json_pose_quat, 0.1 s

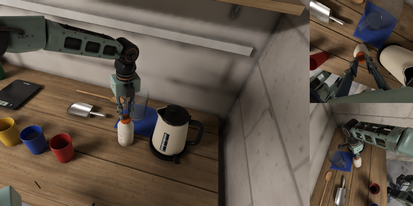R 504 289 191, 0 -1 -100, 100 -8 0, 27. Camera 283 -209 764, 43 59 -68, 86 -51 10
{"arm": {"position": [0.504, 0.289, 0.191], "rotation": [0.003, 0.734, 0.679, -0.006], "gripper": 0.027}}

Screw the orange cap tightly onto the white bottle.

{"arm": {"position": [0.504, 0.289, 0.184], "rotation": [0.003, 0.734, 0.679, -0.007]}}
